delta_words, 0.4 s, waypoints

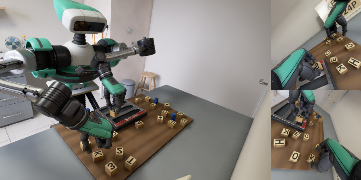R -79 370 360, 0 100 0, 89 0 46, 23, tips 15 20 124, 15 73 125, 6 44 74, -10 40 66, -21 39 60. L -55 343 544, 9 99 -9, -76 12 63, 13, tips 15 -28 124, 15 -67 125, 7 -44 66, -9 -40 59, -21 -39 53. Base. Camera 429, 4 41 91, 99 -10 0

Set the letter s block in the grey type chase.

R right 0 tipaway 0 close 1t500500500i501500500m500500501r500499499l500500500 L right 13 down 3 near 2 tipnear 1 cw 3 tipright 1 close 13t501484496i502514496m500499497r500499498l500498498 B500500500
